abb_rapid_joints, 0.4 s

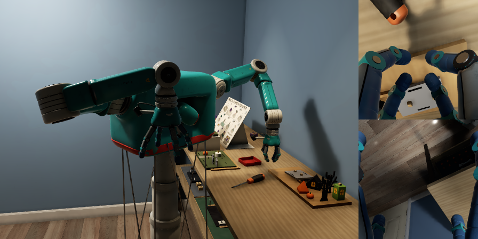R joints 72 75 -47 118 104 -103 -11, 380 -298 364, 0 1 -100, 30 96 1, 126, tips 0 -73 123, 72 0 123, 0 72 123, -72 0 123. L joints -15 105 -27 127 74 -48 34, 218 493 102, 0 1 -100, -100 6 0, 26, tips 0 20 123, 20 0 123, 0 -20 123, -20 0 123. Torso joints 556. Base. Camera 1044 -840 658, -73 64 -23, 66 75 0
T_ROB_R: MoveAbsJ [71.8,74.8,-47.1,118.5,103.7,-103.2,-11.1], vmax, fine, tool0;
T_ROB_R: g_MoveTo 126.1;
T_ROB_R: Set_thumb [0.0,-72.6,123.2];
T_ROB_R: Set_index [72.4,0.0,123.3];
T_ROB_R: Set_middle [0.0,72.4,123.3];
T_ROB_R: Set_ring [-72.4,0.0,123.3];
T_ROB_L: MoveAbsJ [-15.0,104.6,-27.3,126.8,74.5,-48.2,33.5], vmax, fine, tool0;
T_ROB_L: g_MoveTo 26.0;
T_ROB_L: Set_thumb [0.0,19.9,122.9];
T_ROB_L: Set_index [19.7,0.0,123.2];
T_ROB_L: Set_middle [0.0,-19.6,123.3];
T_ROB_L: Set_ring [-19.6,0.0,123.2];
Set_torso [556.2];
Set_base [0.0,0.0,0.0];

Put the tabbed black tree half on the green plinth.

T_ROB_R: MoveAbsJ [71.8,74.7,-47.1,118.4,103.6,-103.2,-11.1], vmax, fine, tool0;
T_ROB_L: MoveAbsJ [14.3,82.1,-30.6,112.3,76.4,-77.8,-0.1], vmax, fine, tool0;
T_ROB_L: Set_thumb [0.0,19.5,122.8];
T_ROB_L: Set_index [19.6,0.0,122.8];
T_ROB_L: Set_middle [0.0,-19.3,122.8];
T_ROB_L: Set_ring [-19.9,0.0,122.6];
Set_base [-0.6,0.0,0.0];
